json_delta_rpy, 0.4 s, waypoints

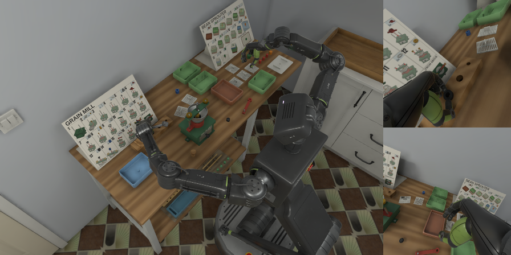R 440 -318 317, 4 26 -97, 98 -18 -1, 33, tips 15 23 125, 24 71 125, 6 71 125, -10 41 66, -21 39 60. L 668 183 26, -1 -9 -100, -86 51 -4, 10, tips 17 -28 106, 18 -63 108, 7 -43 73, -10 -40 65, -21 -39 59. Base. Camera -87 681 1287, 40 -43 -81, -75 -66 -1

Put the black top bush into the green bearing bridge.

{"right": {"position": {"x": -0.5, "y": -0.1, "z": 0.2}, "rotation": {"roll": 0.1, "pitch": 0.0, "yaw": 0.0}, "thumb": {"thumb_x": 0.5, "thumb_y": 0.5, "thumb_z": 0.0}, "index": {"index_x": 0.0, "index_y": -0.2, "index_z": 0.3}, "middle": {"middle_x": 0.0, "middle_y": 0.2, "middle_z": 0.1}, "ring": {"ring_x": -0.1, "ring_y": 0.1, "ring_z": -0.6}, "little": {"little_x": 0.3, "little_y": -0.1, "little_z": 0.0}}, "left": {"position": {"x": -2.8, "y": -2.8, "z": 31.2}, "rotation": {"roll": -0.1, "pitch": -0.1, "yaw": 0.0}, "grip": 0.00, "thumb": {"thumb_x": 0.2, "thumb_y": -2.1, "thumb_z": -0.7}, "index": {"index_x": 1.1, "index_y": 4.0, "index_z": -0.9}, "middle": {"middle_x": 0.0, "middle_y": -0.1, "middle_z": -4.6}, "ring": {"ring_x": 0.0, "ring_y": 0.1, "ring_z": -4.3}, "little": {"little_x": 0.5, "little_y": -0.1, "little_z": -3.9}}, "base": {"forward": 0.0, "left": 0.1, "turn_left": 0.0}}
